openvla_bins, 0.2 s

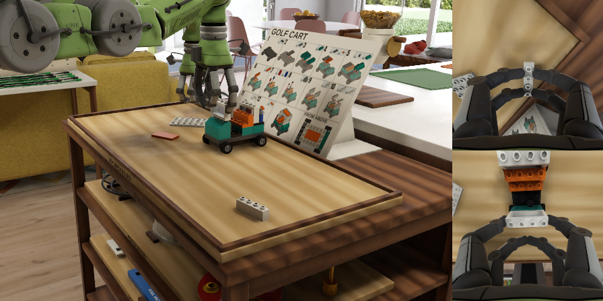R -29 -104 1123, -1 94 33, 52 29 -80, 56, tips 19 -37 146, 18 36 146, -18 4 139, -18 -6 139. L -94 -143 1474, -1 94 33, 45 -29 84, 10, tips 18 14 130, 18 -12 131, -18 -12 131, -18 14 130. Base. Camera 404, 1 -94 -34

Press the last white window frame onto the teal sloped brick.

128 129 129 128 128 128 84 128 128 128 128 128 128 128 128 128 128 128 128 128 128 128 128 128 128 0 128 128 128 128 128 128 128 128 128 128 128 128 128 128 128
